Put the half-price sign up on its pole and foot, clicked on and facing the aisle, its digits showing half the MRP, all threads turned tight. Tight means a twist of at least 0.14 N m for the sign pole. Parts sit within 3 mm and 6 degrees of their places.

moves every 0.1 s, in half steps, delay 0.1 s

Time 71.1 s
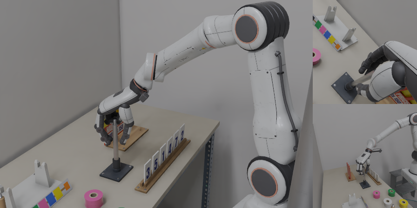C525 R465663534500600501401500511027t521542676i533591678m509591678r486557594l469555585e556551465

R501500501499416499500t500501500i500498500m500497500
R503500503499416499500t500504500i500495500m500495500
R503500500497424497500i500495500m500494500
R503500500497444497500t500504500i500495500m500494500
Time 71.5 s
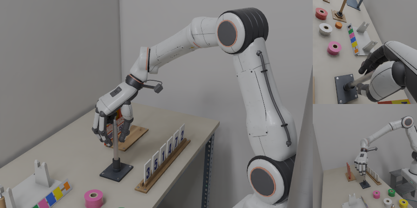C525 R465663535499600502411500454023t521544676i534589678m509588678r486557594l469555585e549557477

R503502500497468497500t500504500i500495500m500494500
R504500498499486499500t500504500i500495500m500494500
Rt500504500i500495500m500494500
Rt500499500i500495500m500494500
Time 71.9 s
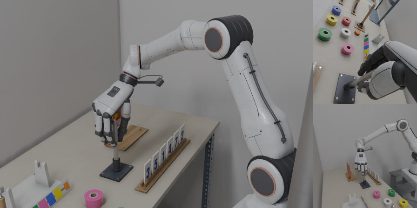C525 R465663535499600501428500430011t521548677i534582678m509580678r486557594l469555585e543562484

Ri500494500m500500499
Rt501507499i499497499m500496498
Rt502522494i498493497m499490495r500501497l501501497
R503500500500506500500t504532488i497488494m499484492r500500496l501501496
